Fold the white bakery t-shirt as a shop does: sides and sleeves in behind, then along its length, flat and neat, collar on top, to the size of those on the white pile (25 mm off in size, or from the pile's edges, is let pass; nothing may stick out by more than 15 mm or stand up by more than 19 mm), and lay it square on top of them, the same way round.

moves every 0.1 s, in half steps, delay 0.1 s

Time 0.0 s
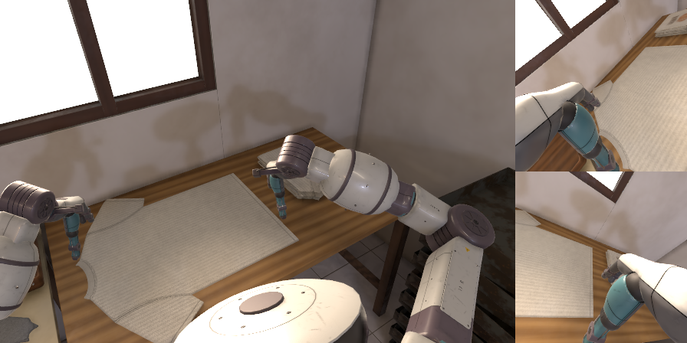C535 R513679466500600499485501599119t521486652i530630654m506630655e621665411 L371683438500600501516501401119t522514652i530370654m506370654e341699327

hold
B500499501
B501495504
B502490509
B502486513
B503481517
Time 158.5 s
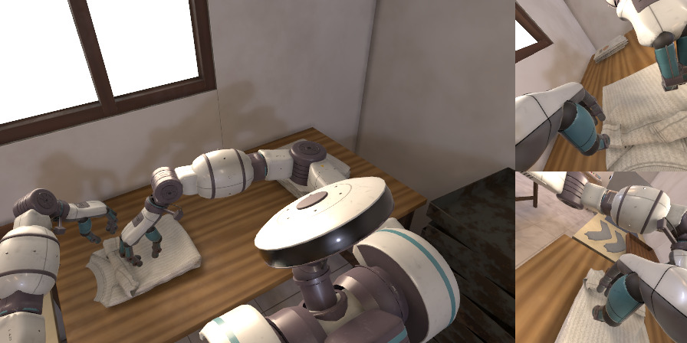C535 R412714443501600501411502455030t521533653i530583655m506583655e540667494 L368713467503599511440511421030t521468653i530417655m506417654e374697341

R557490569493494509500e582526521 L525488480506472500500
R556492571493494509500 L529486481506470500500
R552494573493494509500 L535490479504468501500
R550496573493496509500 L537492478504466501500
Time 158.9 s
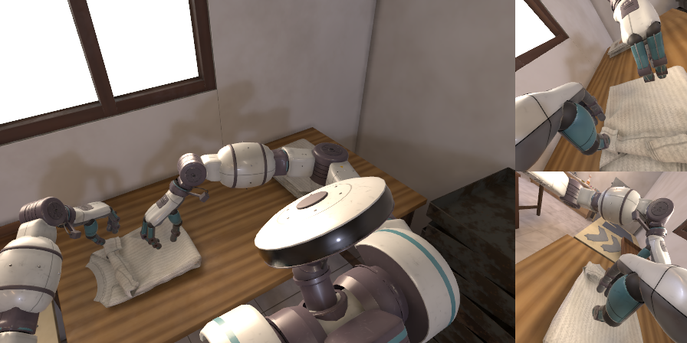C535 R425711460493600496413491451030t521533653i530583655m506583655e562675500 L374709463499599516462514409030t521468653i530417655m506417654e372695325

R545498577493496509500e560528506 L541494479506466500500
R541500577493494509500e555526504 L546492479506466500500
R536502574493494509500e545530501 L548494480507466502500e499482458
R531504574493494509500e535532498 L551496482507464502500
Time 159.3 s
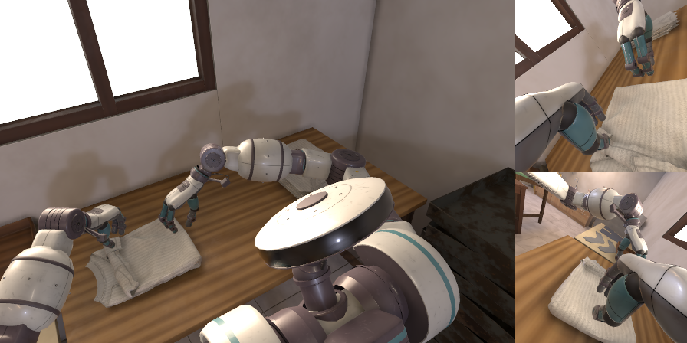C535 R434710474486599490416483449030t521533653i530583655m506583655e572680501 L382708459495598519483518403030t521468653i530417655m506417654e372694317

R524508572493496509500e526530497 L555498482506464500500
R519510570493496509500e518528496 L560498484506464500500
R513512565493494511500e509528497 L561502486506464500500
R507512561493494511500 L564502489505464502500
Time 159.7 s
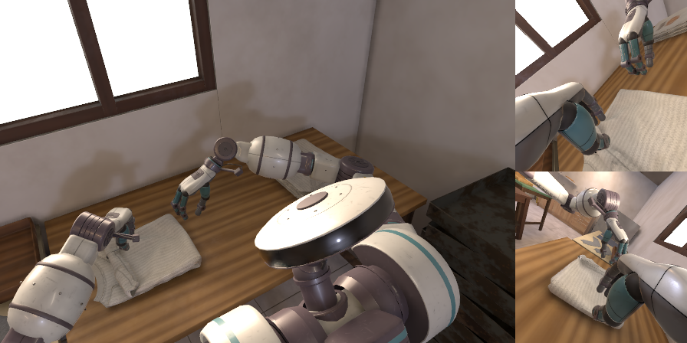C535 R439712491478596483420472446030t521533653i530583655m506583655e579688500 L396707455488597522513524404030t521468653i530417655m506417654e372692313

R502514557495496508500 L567504492505464502500
R496512553495496508500 L568504494505464502500
R492514548495496508500 L569506496504464501500
R488512543495496508500 L570506500504464501500
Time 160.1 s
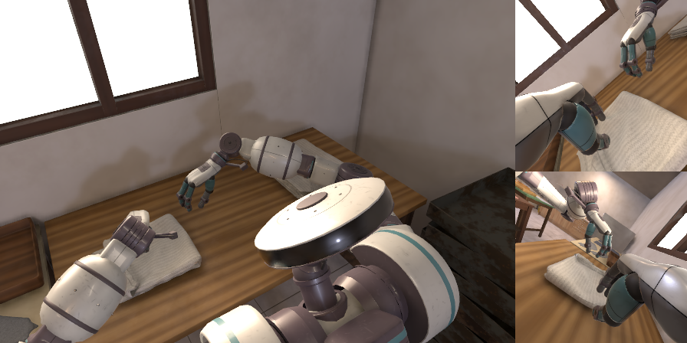C535 R439714503471593478425464445030t521533653i530583655m506583655e576694499 L410708453481596523538528412030t521468653i530417655m506417654e373700325

R484512538496496508500 L571510502503464503500
R482514532496498506500e471506496 L570510504501466504500
R481512528496498506500 L571510508501468502500
R481508524498498505500 L568510511503470501500e530506623
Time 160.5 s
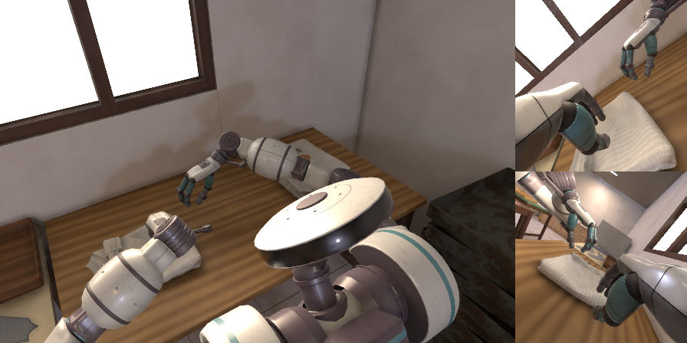C535 R436717511467590473429457445030t521533653i530583655m506583655e569696498 L424709453475594522559532426030t521468653i530417655m506417654e378708349

R486508514499498504500 L555508512501478502500e506448592
R492504507 L532504507499486503500e486398556
R495502504499500503500 L520502503498490501500e485382540
R493502505 L518502502498490501500e490388538
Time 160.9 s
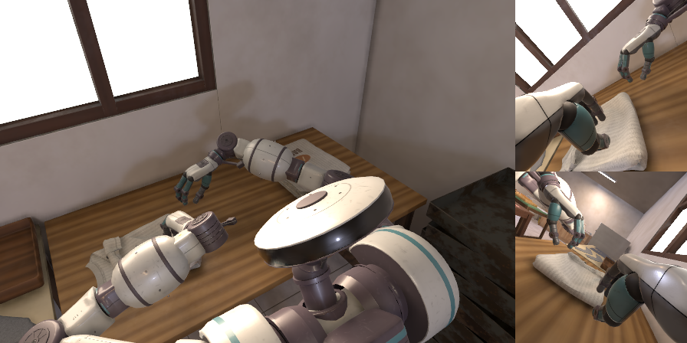C535 R433718514465589471431454444030t521533653i530583655m506583655e565698497 L434711455471594520569535437030t521468653i530417655m506417654e377692363

R492504507 L521504505500490500500e497392539
R494504506501500502500 L522504507500490500500e504396541
L526504508499488498500e514388550
R500500500500500500500 L533504509499486498500e527380563
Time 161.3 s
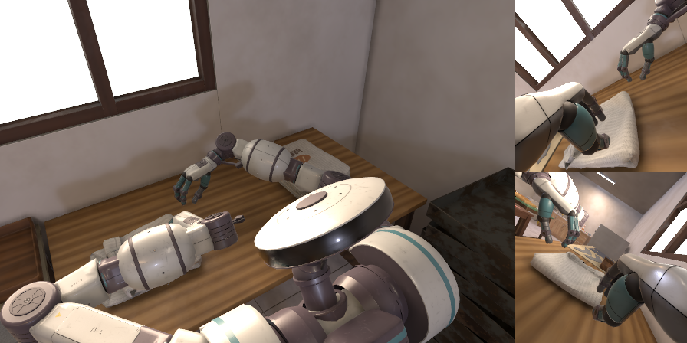C535 R431719515464588471431453444030t521533653i530583655m506583655e563698497 L438712456470593519573536442030t521468653i530417655m506417654e377675370

L538504512500484500500e539384571
L543504514503482501500e558386583
L547508517503478501500e573392590
L550508520502478499500e583408589
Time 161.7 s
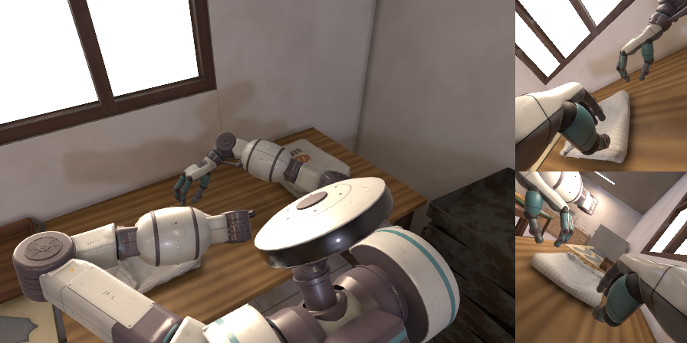C535 R431719515464588470431453444030t521533653i530583655m506583655e563698497 L447714459467593517581537454030t521468653i530417655m506417654e391644390

L548508521502480499500e579430578
L544506520503482501500e574450569
L540508517501482502500e569464562
L528506513500488500500e546476539
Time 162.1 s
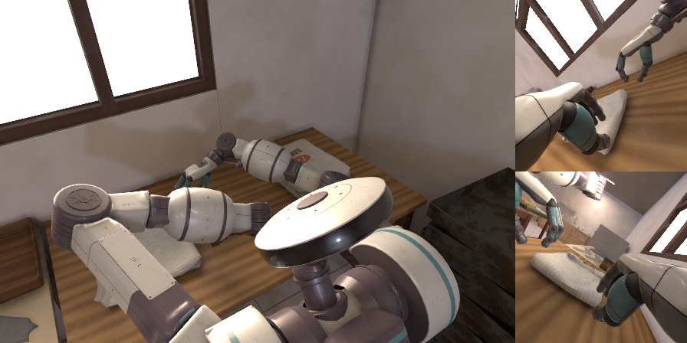C535 R431719515464588470431453444030t521533653i530583655m506583655e563698497 L457716463465593514587538467030t521468653i530417655m506417654e407632406

R500500500
hold
hold
hold
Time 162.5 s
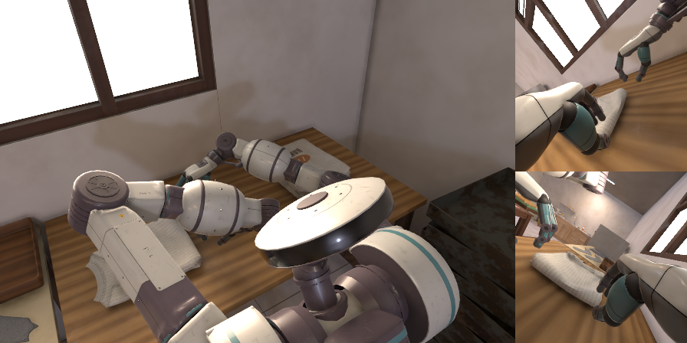C535 R431719515464588471431453444030t521533653i530583655m506583655e563698497 L459716464464593512588538471030t521468653i530417655m506417654e409631408

hold
R501500502
R501498502 L503500501
hold
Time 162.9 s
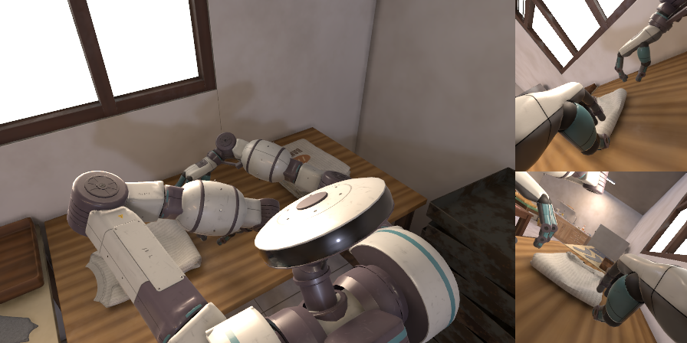C535 R432719515464588471431453444030t521533653i530583655m506583655e563698497 L459716464464593512588538470030t521468653i530417655m506417654e409631408

hold
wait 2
R503500501 L501500502 B500499501
R503500503 B499499502
R506500504 L501500504500502500500 B499498504
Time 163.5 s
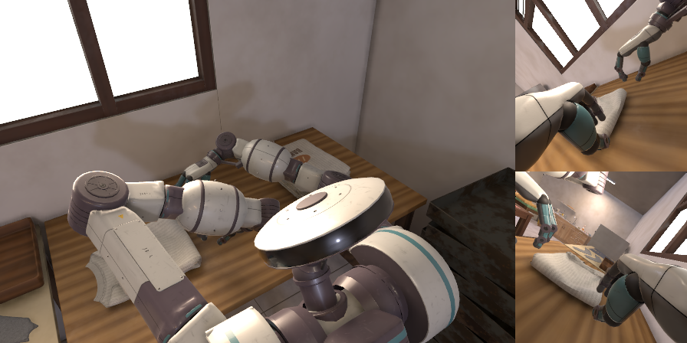C535 R432719515464588470432453444030t521533653i530583655m506583655e563698497 L459716464464593512588538471030t521468653i530417655m506417654e409631408

R506500506500502500500 L503498503 B499497505
R507500508 L504498505500502500500 B499496506
R510500509500504500500 L505500507500504500500 B499495507
R510500509 L505502509500504500500 B499494509
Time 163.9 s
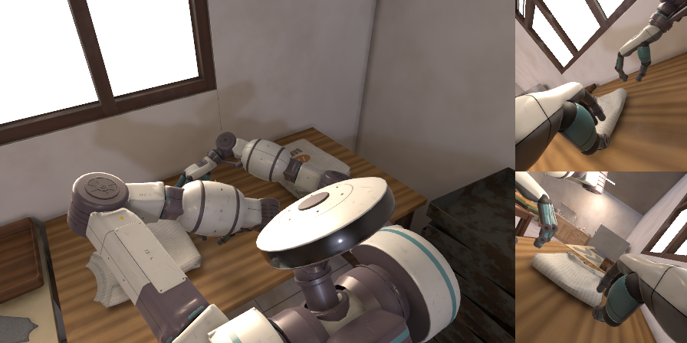C535 R432719515464588470432453444030t521533653i530583655m506583655e563698498 L459716464464593512588538471030t521468653i530417655m506417654e410631406

R512500510500504500500 L505500509500504500500 B498493510
R513500512500504500500 L505500509500504500500 B498493511
R516500515500506500500 L505500509500504500500 B498492512
R517500517500506500500e522496503 L506500511500506500500 B498491514
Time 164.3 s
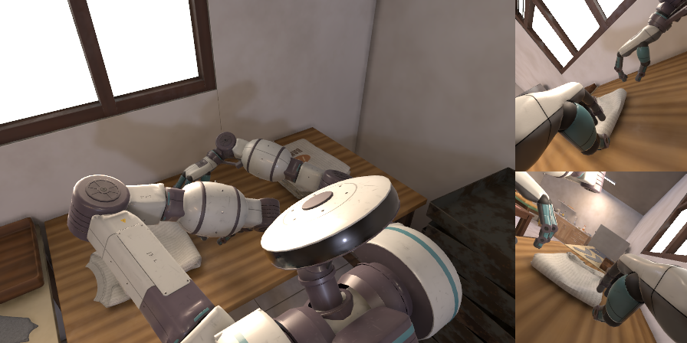C535 R431718515464588471431453444030t521533653i530583655m506583655e565698500 L459716464464593512588538471030t521468653i530417655m506417654e411630403

R519500518500506500500e523496504 L509500512500506500500 B498491515
R519498518500506500500e523496504 L509500512502506499500 B497490516
R519502518500506500500 L509500512500506500500 B497489517
R522500520500506500500 L509498514500508500500 B497488518
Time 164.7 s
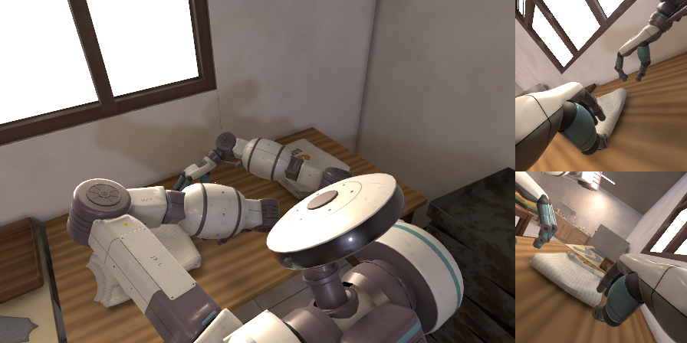C535 R431718514464588471432453444030t521533653i530583655m506583655e566698503 L459716464464593512588538471030t521468653i530417655m506417654e414630398

R523500522500506500500 L510500516500508500500 B497488518
R524500525498508501500 L508502516500508500500 B497487519
R523500523498508501500 L510500516500508500500 B497487521
R526500525500508500500 L511500517502508499500e508492505 B496487522
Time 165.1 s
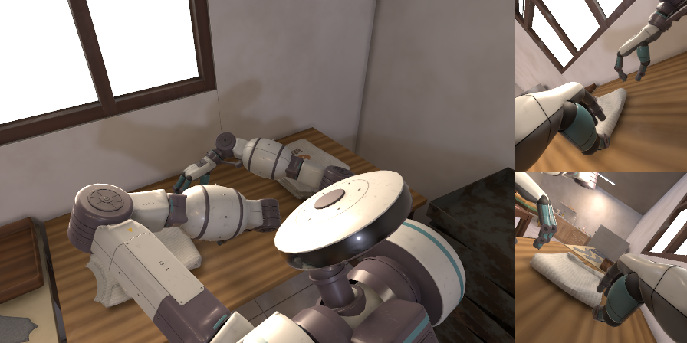C535 R431719514464588470432453444030t521533653i530583655m506583655e567699506 L459716464464593511588538471030t521468653i530417655m506417654e416630393

R526500525502508499500 L511500517502508499500 B496486522
R528498524500508500500 L512500517500508500500 B496485522
R529500528500510500500e539496507 L513500519500508500500 B497485523
R530502530500510500500e539496507 L511500519500510500500 B497485523
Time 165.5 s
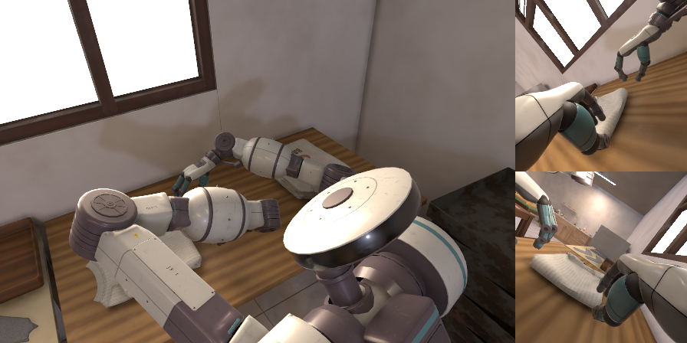C535 R431718514464588470432453444030t521533653i530583655m506583655e569698511 L459716463464593512588538472030t521468653i530417655m506417654e420629388

R527502528500508500500e536498506 L509500520500510500500 B496485524
R529500526500508500500e538498505 L511500517500510500500 B496484524
R531498527500510500500 L512500517502510499500 B496484524
R530498530501510502500 L514500521502510499500 B496484524
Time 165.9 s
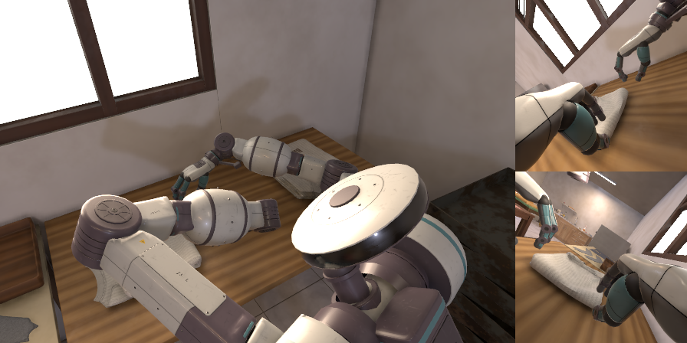C535 R430718514464588470432453443030t521533653i530583655m506583655e570698516 L458716463464592512588538471030t521468653i530417655m506417654e424628382

R530504530500510500500 L514502521499510498500 B496484525
R529500528500508500500 L511500519499510498500 B496484525
R528500530500508500500 L511500519500508500500e505494507 B496484525
R529500528500510500500 L513500519500508500500e508494510 B496484525
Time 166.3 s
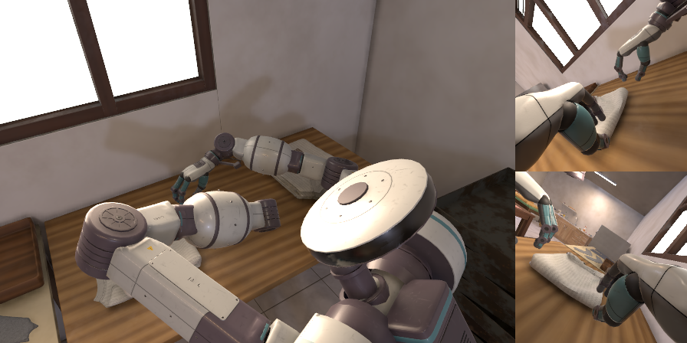C535 R430719513464588470433453443030t521533653i530583655m506583655e571698521 L458716463464593511588537472030t521468653i530417655m506417654e429628376

R529500528500510500500 L514500521500510500500e505496507 B496484524
R529500528500510500500 L511500519500510500500e504496505 B496484524
R527500528500508500500 L511500519502510499500 B496485524
R529502528500508500500e537494508 L511500517502510499500 B496485524
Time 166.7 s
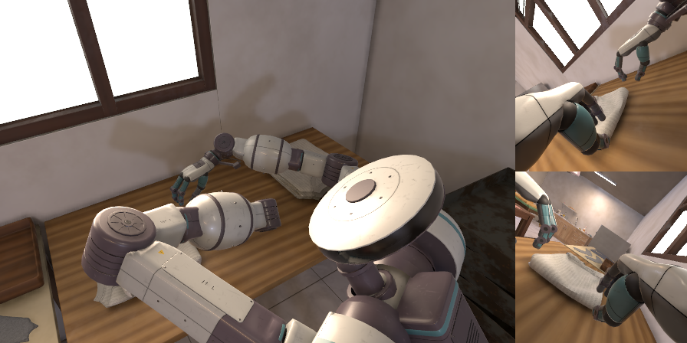C535 R429719513464588470433453443030t521533653i530583655m506583655e572698526 L458716463464593511588537472030t521468653i530417655m506417654e434627371

R527500526500510500500e539494507 L511500517500508500500 B496485523
R527498526500510500500e537494508 L511500517500508500500 B497486522
R527500526498508501500e534496507 L511500519500508500500 B497486522
R524500525498508501500e534496507 L508500516500508500500 B497486521
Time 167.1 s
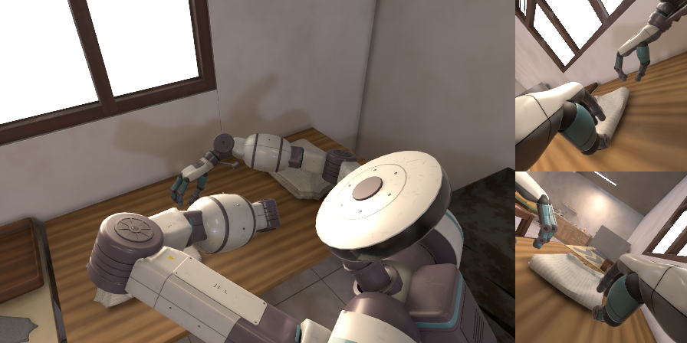C535 R429718513464588470433453443030t521533653i530583655m506583655e573697532 L458716462464593511588538472030t521468653i530417655m506417654e438627367

R523502522500506500500 L510500516500508500500 B496487521
R523500523500506500500 L510500516502508499500 B496487520
R523498522500508500500 L509500514502508499500 B497488519
R521498522500508500500 L507500514500508500500 B497488517
